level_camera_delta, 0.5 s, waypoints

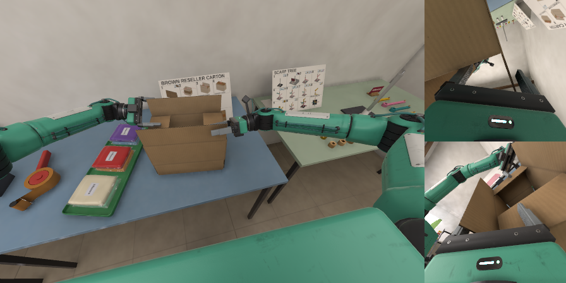R 6 432 442, -98 13 -12, -4 51 86, 100. L -236 432 548, 98 13 12, -4 -51 86, 100. Base. Head -11 49. Camera 699, 0 75 66, 100 0 0

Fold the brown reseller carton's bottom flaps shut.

R499505513483502497486 L502505487517502503486 B500500500
